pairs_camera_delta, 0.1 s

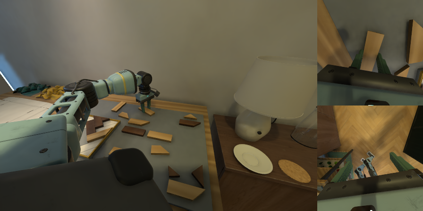R 364 427 -116, 1 85 53, 0 53 -85, 110. L -81 25 748, 0 85 53, -67 39 -63, 38. Base. Head 55 32. Camera 448, 0 -85 -53

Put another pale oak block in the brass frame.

L: position x=+0 y=-7 z=-4 grip=-10 | head pan=-0.1 tilt=+0.0
